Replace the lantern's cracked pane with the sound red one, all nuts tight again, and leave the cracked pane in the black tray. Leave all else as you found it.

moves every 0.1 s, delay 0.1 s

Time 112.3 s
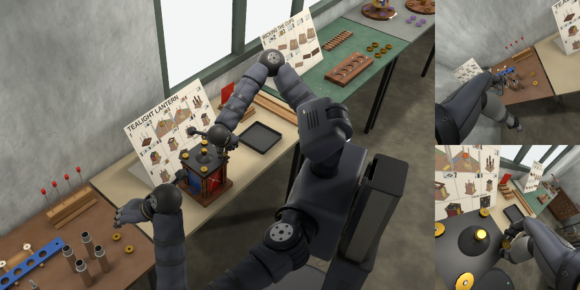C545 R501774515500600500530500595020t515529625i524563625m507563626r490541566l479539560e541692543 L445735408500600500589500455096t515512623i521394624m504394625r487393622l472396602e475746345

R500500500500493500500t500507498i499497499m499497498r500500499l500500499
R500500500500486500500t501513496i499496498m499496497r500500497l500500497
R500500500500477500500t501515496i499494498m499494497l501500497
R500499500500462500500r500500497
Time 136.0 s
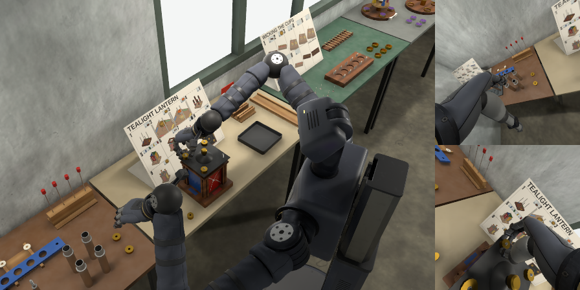C545 R466775515501600500409501541017t515530624i524562625m506561625r490543556l478542551e549703556 L445735408500600500589500455096t515512623i521394624m504394625r487393622l472396602e475746345

R500500501499460500500
R499500500500463500500
R499500500499464500500e503532512
R499500500499463500500e497546511
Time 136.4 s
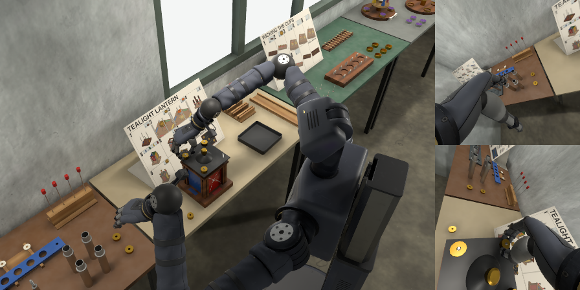C545 R466775515500600500402501478017t515530624i524562626m506562625r490543556l478542551e555710563 L445735408500600500589500455096t515512623i521394624m504394625r487393622l472396602e475746344

R499500500499462500500e491551506
R499500501499457500500e482549497
R500500500500452500500
R500500500499455500500
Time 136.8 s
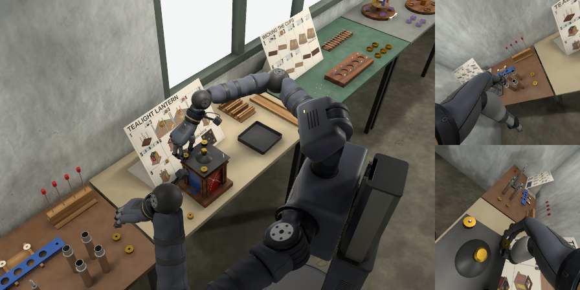C545 R465775515500600500436500423017t515530624i524562626m506561625r490543556l478542551e552730566 L445734408500600500589500455096t515512623i521394624m504394625r487393622l472396602e475746344

R500500500499464499500
R500500500500478499500
hold
Rt500515495i498491496m500493497
